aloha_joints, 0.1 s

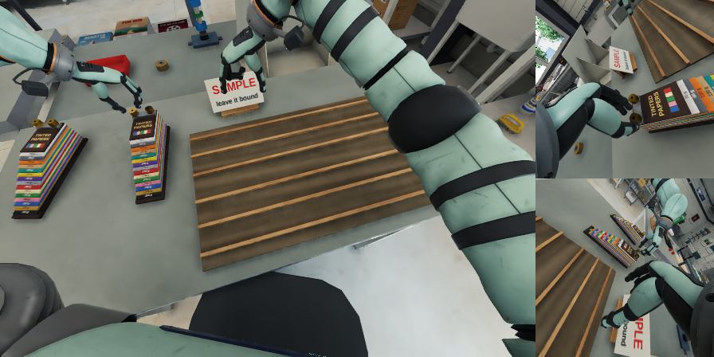R joints 98 11 -39 54 -124 103 107, 544 133 152, 0 0 -100, -16 99 0, 50, tips 13 -3 104, 12 82 105, 5 36 62. L joints 71 101 -63 93 -70 64 120, 513 425 103, -2 1 -100, -71 70 2, 22, tips 13 -22 104, 20 -56 105, 5 -57 105. Torso joints 176. Base. Head 9 49. Camera 177 15 424, 48 10 -87, 15 -99 -3
[1.245, 1.771, -1.104, 1.627, -1.229, 1.123, 2.087, 0.27, 0.013, -0.022, 0.104, 0.020, -0.056, 0.105, 0.005, -0.057, 0.105, 1.704, 0.192, -0.682, 0.941, -2.172, 1.792, 1.869, 0.62, 0.013, -0.003, 0.104, 0.012, 0.082, 0.105, 0.005, 0.036, 0.062, 0.176, 0.000, 0.000, 0.000, 0.151, 0.849]

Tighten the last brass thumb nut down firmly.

[1.235, 1.850, -1.114, 1.797, -1.417, 0.900, 2.670, 0.27, 0.013, -0.022, 0.104, 0.020, -0.056, 0.105, 0.005, -0.057, 0.105, 1.706, 0.190, -0.682, 0.937, -2.172, 1.791, 1.868, 0.62, 0.012, -0.003, 0.104, 0.012, 0.081, 0.105, 0.005, 0.037, 0.062, 0.176, 0.000, 0.000, 0.000, 0.151, 0.849]
